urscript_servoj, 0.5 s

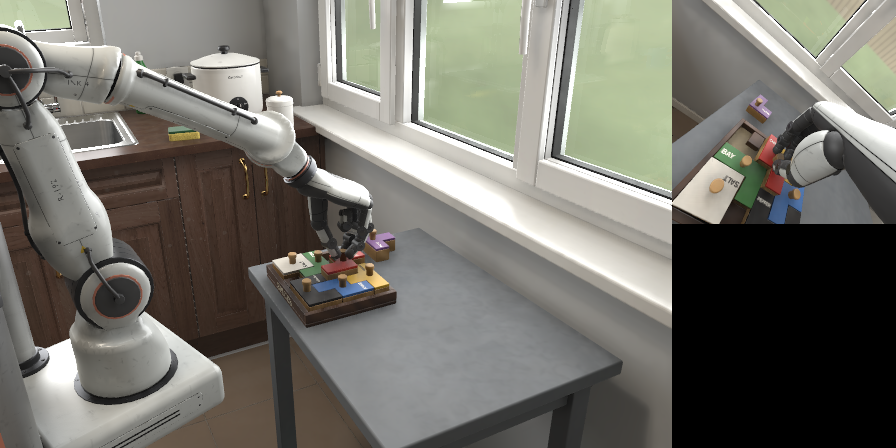R joints 12 -19 138 -18 25 8, 496 -92 87, 4 -4 -100, 95 -30 5, 5, tips 21 52 176, 34 80 178, 9 77 178, -14 61 79, -31 59 72. Torso joints 330. Camera -263 -865 616, 64 66 -40, 71 -70 -3
servoj([0.2137, -0.3290, 2.4074, -0.3169, 0.4428, 0.1321])
rq_move(245)
set_thumb([0.021, 0.052, 0.176])
set_index([0.034, 0.080, 0.178])
set_middle([0.009, 0.077, 0.178])
set_ring([-0.014, 0.061, 0.079])
set_little([-0.031, 0.059, 0.072])
set_torso([0.330])

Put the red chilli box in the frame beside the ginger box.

servoj([0.2112, -0.3104, 2.4244, -0.3318, 0.4023, 0.1699])
rq_move(255)
set_thumb([0.021, 0.065, 0.172])
set_index([0.032, 0.071, 0.175])
set_middle([0.009, 0.073, 0.176])
set_ring([-0.015, 0.061, 0.079])
set_little([-0.030, 0.059, 0.072])
